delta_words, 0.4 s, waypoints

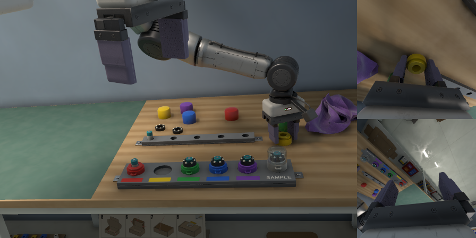R -49 118 454, 0 100 0, -59 0 -81, 94. L 228 477 899, 0 100 0, -98 0 -22, 43. Base. Camera 500, -5 41 91, 99 11 0

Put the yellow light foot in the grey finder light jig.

R right 0 L left 39 up 37 near 13 ccw 23 close 5 B500500500
